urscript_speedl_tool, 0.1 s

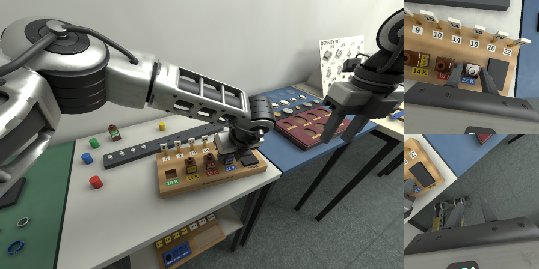R 308 238 287, 0 100 0, 100 0 4, 40. L 78 358 343, -12 91 39, 96 0 29, 40. Base. Camera 1240, 0 63 78, 100 0 0

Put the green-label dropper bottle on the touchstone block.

speedl(in_tool([0.000, 0.000, 0.000, 0.00, 0.00, 0.00]), a=5) # right
rq_move(162) # right
speedl(in_tool([0.020, 0.001, -0.043, 0.00, 0.00, 0.00]), a=5) # left
rq_move(162) # left
set_base([0.000, 0.000, 0.00])
